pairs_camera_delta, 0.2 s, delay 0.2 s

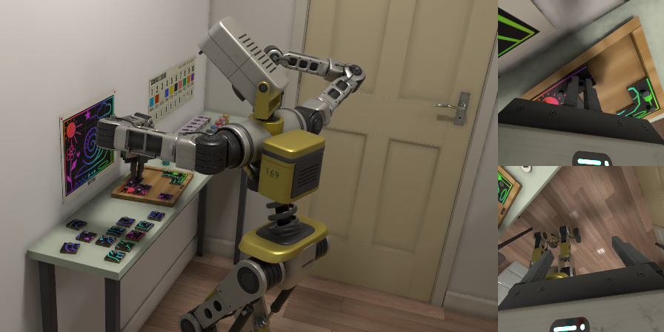R 63 -185 2094, -9 92 39, 65 -25 72, 110. L -392 33 2052, -18 83 52, 83 -15 53, 11. Base. Camera 904, 9 -92 -39

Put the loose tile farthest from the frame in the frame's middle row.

L: position x=-1 y=+0 z=-1 rotation rx=-0.1 ry=-0.1 rz=+0.0 grip=+15
